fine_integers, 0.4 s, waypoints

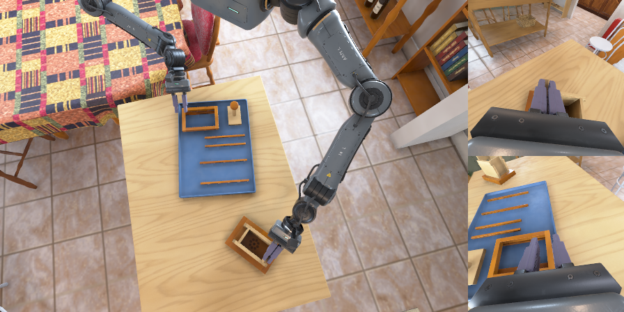R 351 -39 89, 66 49 -57, 60 -80 0, 27. L 662 562 162, 85 -5 -53, -6 -100 0, 7. Base. Camera 672 434 1079, -26 -16 -95, -53 85 0
35138,-3932,8907,-24251,-8019,-12622,2732,66234,56168,16204,27150,-859,15134,728,0,0,0

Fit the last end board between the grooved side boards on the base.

35129,-3912,8914,-24253,-8020,-12621,2732,66247,56186,14041,27134,-854,15132,28,-1,-4,1
